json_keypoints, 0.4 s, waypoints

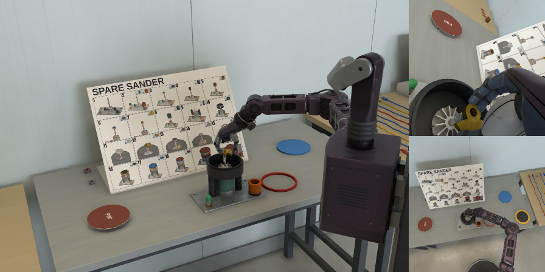R 543 -368 182, 2 -1 -100, 95 30 1, 32, tips 13 15 105, 20 61 105, 6 60 105, -9 35 47, -18 34 43. Base. Camera -60 1054 952, 40 -82 -42, -91 -42 -4
{"arm": {"points": [541.1, -367.5, 301.8, 517.9, -376.2, 181.5, 568.0, -360.5, 182.2], "thumb": [12.9, 15.4, 104.6], "index": [19.9, 60.8, 105.4], "middle": [5.6, 60.2, 104.8], "ring": [-8.7, 34.9, 47.4], "little": [-18.0, 33.8, 43.5]}, "base": [0.0, 0.0, 0.000]}

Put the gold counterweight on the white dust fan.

{"arm": {"points": [540.9, -366.9, 293.7, 524.9, -373.3, 173.4, 560.7, -362.1, 173.9], "thumb": [14.7, 34.3, 100.5], "index": [18.7, 51.1, 103.4], "middle": [5.4, 52.6, 102.2], "ring": [-8.9, 35.0, 47.1], "little": [-17.5, 33.8, 44.1]}, "base": [0.0, 0.1, 0.000]}
